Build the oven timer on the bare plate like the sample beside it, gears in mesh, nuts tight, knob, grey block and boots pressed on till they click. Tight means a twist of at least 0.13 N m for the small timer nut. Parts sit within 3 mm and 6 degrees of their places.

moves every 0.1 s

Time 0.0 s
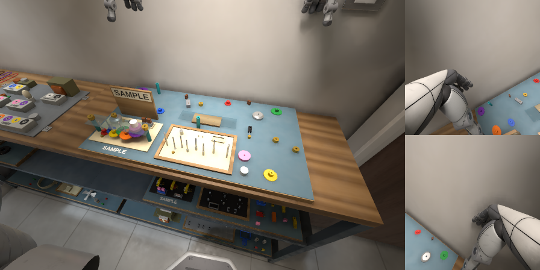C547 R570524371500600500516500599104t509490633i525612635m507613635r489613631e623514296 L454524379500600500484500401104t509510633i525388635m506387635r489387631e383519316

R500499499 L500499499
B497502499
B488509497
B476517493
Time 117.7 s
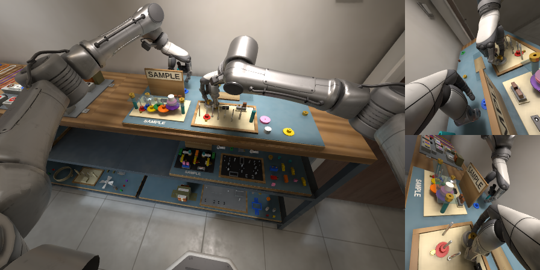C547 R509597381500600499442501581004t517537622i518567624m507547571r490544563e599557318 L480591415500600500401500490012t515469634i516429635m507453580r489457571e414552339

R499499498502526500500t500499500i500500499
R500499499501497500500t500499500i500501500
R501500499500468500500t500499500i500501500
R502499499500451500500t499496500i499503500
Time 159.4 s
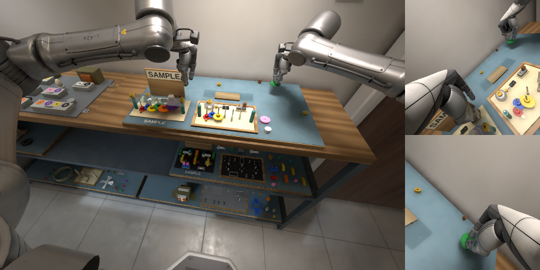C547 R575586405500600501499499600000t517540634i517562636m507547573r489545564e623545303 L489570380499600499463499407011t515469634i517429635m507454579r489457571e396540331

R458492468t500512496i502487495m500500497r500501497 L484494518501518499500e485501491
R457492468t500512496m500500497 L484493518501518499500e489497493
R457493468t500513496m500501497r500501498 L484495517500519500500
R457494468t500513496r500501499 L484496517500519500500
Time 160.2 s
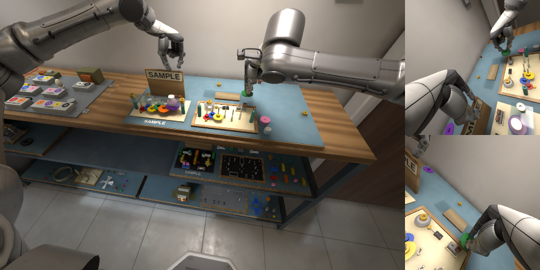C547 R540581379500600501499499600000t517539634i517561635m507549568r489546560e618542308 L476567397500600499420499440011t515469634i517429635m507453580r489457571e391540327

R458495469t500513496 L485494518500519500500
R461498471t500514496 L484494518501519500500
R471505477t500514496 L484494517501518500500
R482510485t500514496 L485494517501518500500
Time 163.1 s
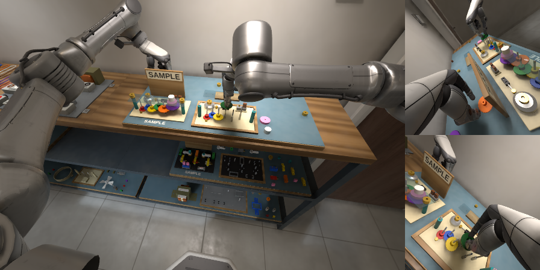C547 R522583366500600500499500600000t517539634i517561635m507549568r489546560e608543314 L458592417500600500400500507011t515469634i517429635m507453580r489457571e413550339

R501502499t500513496
R501502499t500514496
R501503499t500514496
Rt500513496
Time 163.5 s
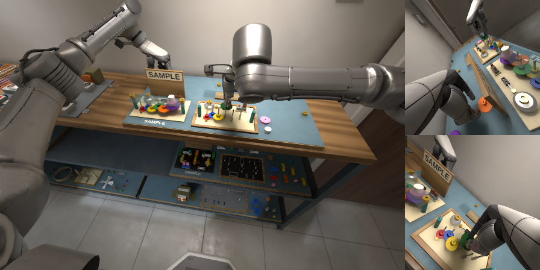C547 R523585366500600500499500600000t517539635i517561635m507549568r489546560e608544314 L458592417500600500400500507011t515469634i517429635m507453580r489457571e413550339

Rt500513495
Rt500513495
Rt499513496
Rt499513496
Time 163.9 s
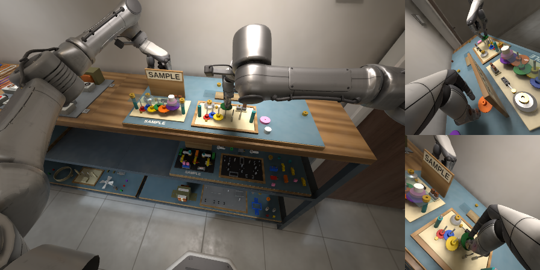C547 R523585366500600500499500600000t517539634i517561635m507549568r489546560e608544314 L458592417500600500400500507011t515469634i517429635m507453580r489457571e413550339

R500504498t499513496e501501500 L502501495
R500514498t499514496 L505505490
R501520499t500507498i501494498 L505509488
R501520499t500499500i500499500 L504512490
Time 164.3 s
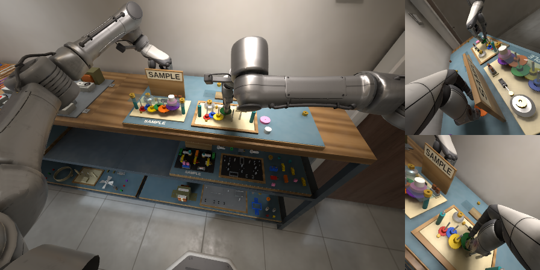C547 R522591366500600500499500600000t517539635i517562636m507549568r489546560e609546314 L460595414500600500400500507011t515469634i517429635m507453580r489457571e409552337

R501515499i500501500 L503513493t501496500i500502500
Rt500499500 L503512496t501495500i500504500
Rt500499500 L501508498t501495500
Ri500501500 L501503499t501495500i500504500
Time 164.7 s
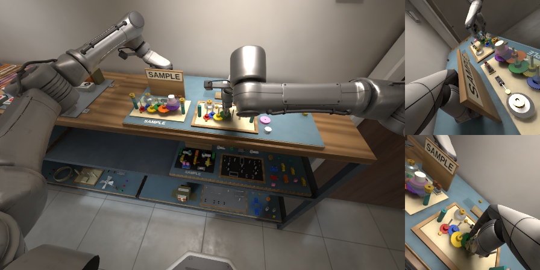C547 R522594366500600500499500600003t516537635i517563636m507549568r489546560e609549314 L460599413500600500400500507004t516464634i517433635m507453580r489457571e407556336

R501493499t499495500i499505500m500500501 Lt501496500i500504500
R501481499t499494499i499508499m500501504r500498505 Lt500496500i500504500
R504472502500501501500t499495500i499506500m500499507r500497507 Lt500501500i500505500
R508469507500504502500m500499504r500498508 Lt500498499i500502499
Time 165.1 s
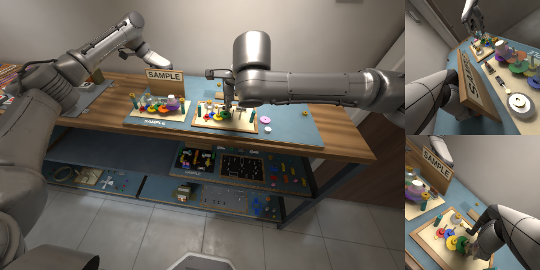C547 R523586367499600500500500600012t515531634i516570635m507548573r489544566e609546314 L460599413500600500400500507001t516462635i517436636m507453580r489457571e408556336

R514474514500508503500t500501500i500499500m500498506r500499506e505487497 L501493498t501492498i501506498m500500499r500500499
R520481521500511505500m500499505r500500504e506491496 L501483498t501489496i501507497m500500496r500500497
R525490526501513506500i500498500m499500505 L501469499t501490497
R528496529502514506500r500500501 L501456499t501491497i502508497m500500497r500500497
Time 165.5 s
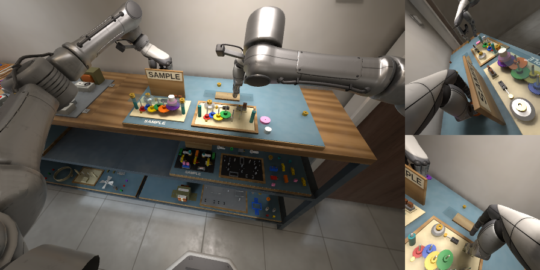C547 R532579377492600501517500599009t516532634i516569635m507547579r489543571e611542312 L460591413500600500400500507000t517459634i517436635m507453576r489457568e408553337

R530500531502515507500m500500502 L501449498t500491497i501509497m500500497r500500497
R530502532502516507500 L501446497t500491497m500500497r500500497e512468505
R529502532503517507500m500500501 L507449493500498500500t501491498m500500497r500500497
R529502532504517507500 L517456485500493500500t500491498m500500497r500499497
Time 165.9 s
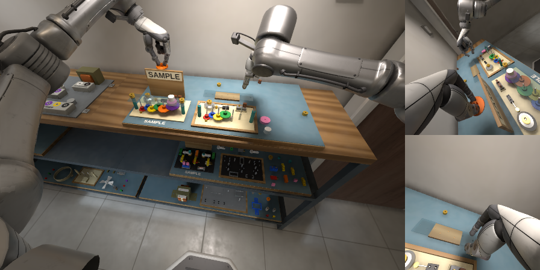C547 R543580392482598506539501592009t516533634i516569636m507547580r489543571e613545311 L462569412500600500400500505000t517460634i517437635m507453573r489457564e409541337

R530502532504516506500e499508501 L528471477500487500500t501491497m500500497r500499497
R530502532505516506500e498507502 L536488471500484500500t500492497i501508498m500500497
R529502531505517506500 L541501468500482500500t501491497i502509497m500500497r500499498
R529503531506517506500 L543506467500482499500t501490497i502511497m500499497
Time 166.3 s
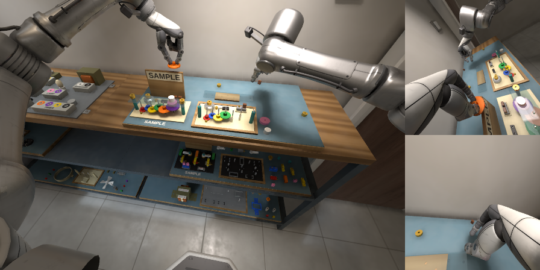C547 R556582406476596517560501580009t516533634i516569636m507547580r489543571e613549311 L477566400499600500402499481000t517459634i517437635m507453569r489455561e401540333

R528503531506516505500 L543508467500482499500t501488496i502512496r500499499
R525503528505515504500 L542508467500482499500t501488496r500498499
R523506526505514504500 L542508466500481499500t501488496
R521511524506512504500e490509506 L542508466500481499500t501488496
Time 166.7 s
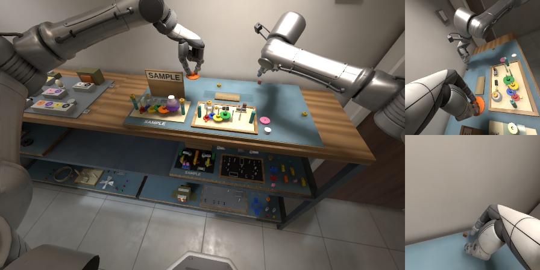C547 R566584419474592528575501566009t516533634i516569636m507547580r489543571e610552313 L495569386499600500411499455000t517459634i517437635m507452568r489453560e399540332

R517516519505510502500 L542507467500482499500t501488496
R511519511503507501500 L542507468500482499500t501488496e520500510
R505516505 L542507467500482499500t501488496
R501508501502501500500 L542507467500482499500t501488496
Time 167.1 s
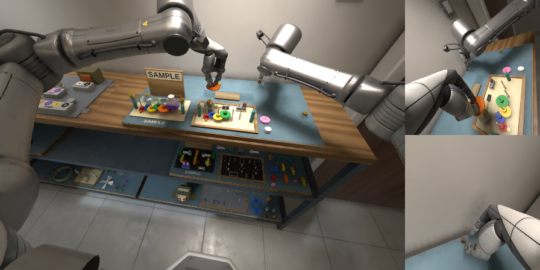C547 R570590424475591533580500559009t516533634i516569636m507547580r489543571e607556314 L513572373500600500426500433000t517459634i517437635m507452568r489453560e407539336

L541511468499482499500t501488496
L539516469499483500500t501488496
L530520476500486500500t501488496
L518522485500492500500t501488496
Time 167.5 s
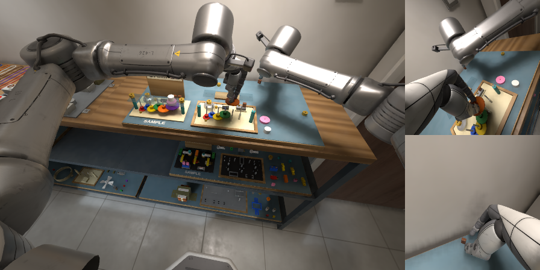C547 R570591424475591534581500559009t516533634i516569636m507547580r489543571e607556314 L527579362500600500442500418000t517459634i517437635m507452568r489453560e422542342

L507518493500497500500t501488496
L501508497t501490497i502510497
Lt500494498i501506498
Lt500496499i500505499m500500501r500501501
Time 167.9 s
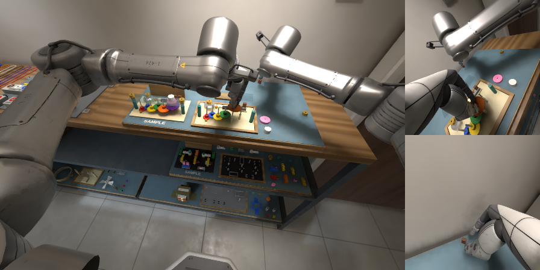C547 R570591424475591534581500559009t516533634i516569636m507547580r489543571e607556314 L528583361500600500443500418000t517460634i518436635m507452568r489453560e425545342

L500499499m500500502r500501502
L500500499500499500500m500500503r500501502
Lr500501502
R499499499
hold
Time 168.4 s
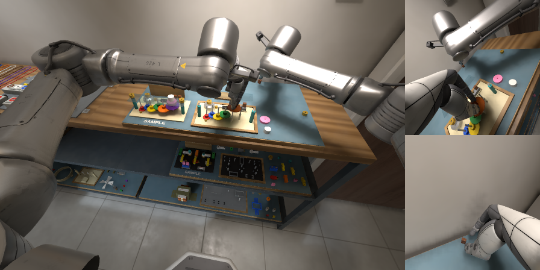C547 R570591424475591534581500559009t516533634i516569636m507547580r489543571e607556314 L528583361500600500444500417000t517460634i517437636m507452571r489455563e425545342

hold
hold
R499503505500497500500 L498500499
R498508511500494500500 L498501500
R498512511500494500500 L498502500
